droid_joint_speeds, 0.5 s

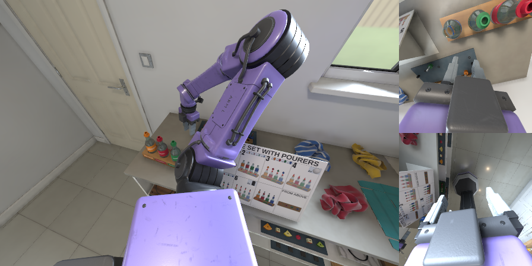R joints 143 19 59 83 103 110 -166, 483 -73 433, 0 0 -100, 0 -100 0, 94. L joints 147 14 -96 129 59 -60 106, 48 564 230, -3 -3 -100, -62 79 0, 35. Torso joints 825. Base. Head 85 46. Camera 57 80 703, 6 70 -72, 100 -9 0

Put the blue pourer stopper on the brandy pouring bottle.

[0.00, 0.00, 0.00, 0.00, 0.00, 0.00, 0.00, 0.00, -0.03, -0.01, 0.33, -0.19, -0.12, 0.06, -0.27, 0.63, 0.000, 0.000, 0.000, 0.000, 0.00, 0.00]
